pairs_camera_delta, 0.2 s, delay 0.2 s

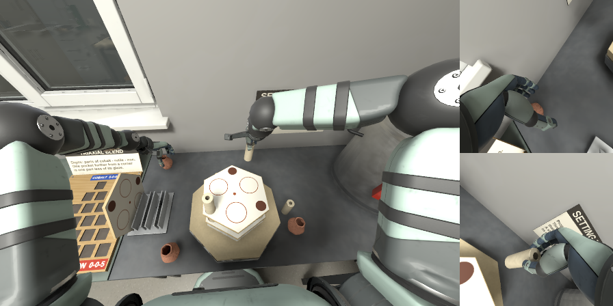R 74 -33 583, 1 65 76, 8 -76 65, 23, tips 13 20 104, 18 55 105, 3 57 105, -11 51 102. L -280 25 689, 14 74 66, -24 67 -70, 67, tips 12 0 105, 18 -79 106, 4 -79 106, -11 -80 102. Base. Head -4 49. Camera 699, 0 -66 -75

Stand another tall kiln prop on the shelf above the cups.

R: position x=-60 y=+29 z=-57 rotation rx=-0.3 ry=-5.1 rz=-5.7 grip=-15 thumb thumb_x=+1 thumb_y=+12 thumb_z=-3 index index_x=-1 index_y=-8 index_z=-2 middle middle_x=+0 middle_y=-6 middle_z=-2 ring ring_x=+0 ring_y=+0 ring_z=+0 | L: position x=-59 y=-18 z=+82 rotation rx=+5.4 ry=-15.6 rz=-6.3 grip=-1 thumb thumb_x=+0 thumb_y=+0 thumb_z=+0 index index_x=+0 index_y=+0 index_z=+0 middle middle_x=+0 middle_y=+0 middle_z=+0 ring ring_x=+0 ring_y=+0 ring_z=+0 | base forward=+0 left=+0 turn_left=+0.0
